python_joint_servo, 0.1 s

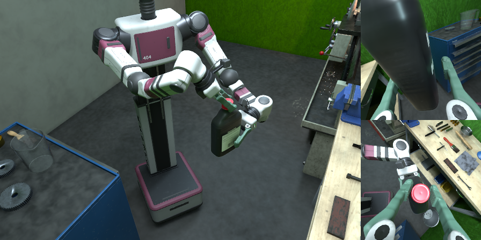R joints 76 3 51 -134 94 -42, 569 94 1244, 17 62 -76, 97 -26 0, 37. L joints 36 19 46 -80 77 84, 564 100 1081, 26 -95 -18, -96 -27 0, 90. Torso joints 888. Camera 1186 -318 1789, -72 27 -64, 40 92 -5
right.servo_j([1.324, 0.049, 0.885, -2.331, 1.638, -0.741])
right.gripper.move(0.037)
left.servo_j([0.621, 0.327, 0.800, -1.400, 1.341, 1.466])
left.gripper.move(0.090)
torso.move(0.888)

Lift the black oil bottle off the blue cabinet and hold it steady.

right.servo_j([1.322, 0.050, 0.899, -2.330, 1.646, -0.734])
right.gripper.move(0.028)
left.servo_j([0.620, 0.320, 0.805, -1.407, 1.334, 1.469])
left.gripper.move(0.080)
